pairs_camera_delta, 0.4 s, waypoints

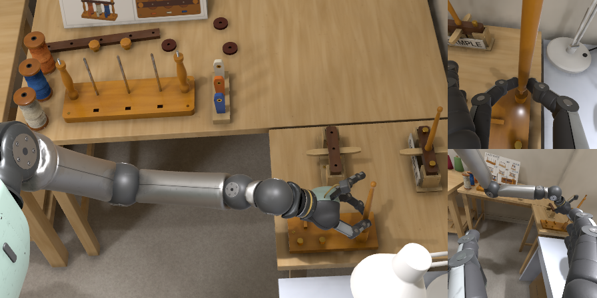R -99 392 1192, 10 -71 70, 93 -19 -32, 126, tips 0 -75 145, 23 74 147, 0 74 147, -23 74 147. L 301 147 1525, 86 22 46, 8 84 -54, 7, tips 0 14 145, 23 -92 138, 0 -11 146, -23 -92 138. Camera 1492, -8 -55 -83

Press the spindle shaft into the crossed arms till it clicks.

R: position x=+0 y=+0 z=+0 | L: position x=-5 y=-34 z=-36 rotation rx=+0.0 ry=-0.3 rz=-0.3 grip=-7 thumb thumb_x=+0 thumb_y=-11 thumb_z=-4 index index_x=+0 index_y=+10 index_z=+6 middle middle_x=+0 middle_y=+16 middle_z=-8 ring ring_x=+0 ring_y=+10 ring_z=+6
